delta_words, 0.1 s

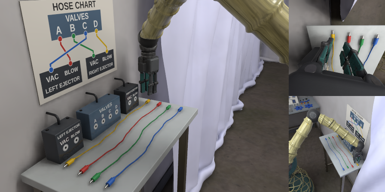R 10 406 1065, -1 100 0, 70 1 -71, 32. Camera 1384, -1 38 92, 100 2 0

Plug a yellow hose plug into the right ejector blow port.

R left 2 down 2 away 1 tipaway 0
